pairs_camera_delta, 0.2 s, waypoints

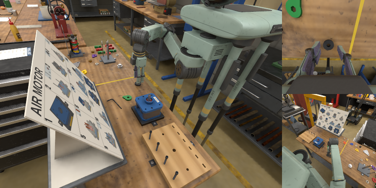R -20 -101 887, -7 77 64, -45 -60 67, 52. Base. Camera 524, 7 -77 -64

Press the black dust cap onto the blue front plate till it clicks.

position x=+0 y=+2 z=+1 | base forward=+0 left=+0 turn_left=+0.0
